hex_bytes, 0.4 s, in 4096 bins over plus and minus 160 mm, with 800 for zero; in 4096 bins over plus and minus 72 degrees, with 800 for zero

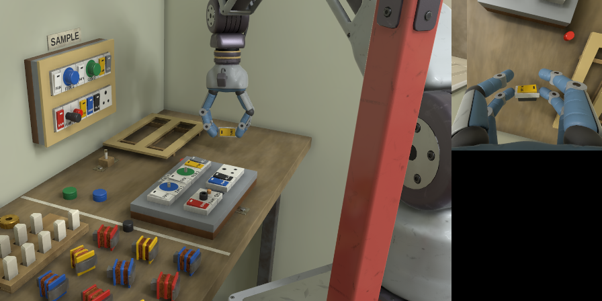R 26 424 1089, 5 99 -16, -99 7 13, 40, tips 18 -28 146, 18 28 147, -18 30 147, -18 -30 147. Base. Camera 1265, 2 40 92, 100 -5 0

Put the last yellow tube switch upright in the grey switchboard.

A6C67588182BB4C7A8ABF8008008008008008008007F28028008087F4800800800
